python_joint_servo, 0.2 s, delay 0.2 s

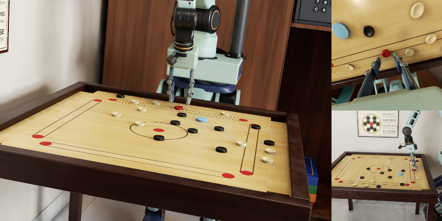R joints 18 23 18 134 -11 39 9, 296 -8 43, -26 0 -97, 0 -100 0, 46. Torso joints 204. Base. Camera 1981 273 428, -95 -18 -25, -22 97 11
arm.servo_j([0.316, 0.402, 0.320, 2.345, -0.196, 0.685, 0.162])
arm.gripper.move(0.046)
torso.move(0.204)
base.move(0.000, 0.000, 0.000)

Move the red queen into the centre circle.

arm.servo_j([0.292, 0.455, 0.299, 2.340, -0.224, 0.645, 0.189])
